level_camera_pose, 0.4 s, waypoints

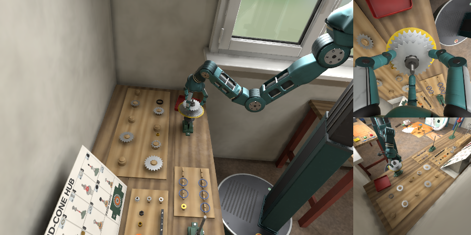R 162 726 955, 2 100 -2, 55 -3 -83, 81, tips 0 -48 152, 43 25 153, -42 24 153. Base. Camera 914, 7 66 75, 99 -11 0
R540681489502600498555497417081t500500500i500500500m500500500 B500500500

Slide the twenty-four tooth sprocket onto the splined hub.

R540684489502600497555497417066t500514498i481487495m520489496
